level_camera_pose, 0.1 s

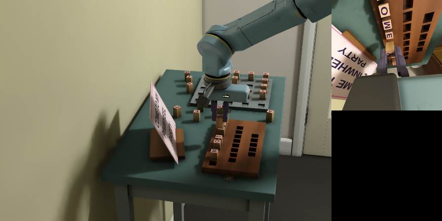R 110 614 1129, 0 100 0, 97 0 -25, 16. Camera 1516, -2 47 89, 100 4 0
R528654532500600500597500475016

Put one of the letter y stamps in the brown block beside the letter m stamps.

R524654520500600500597500476006
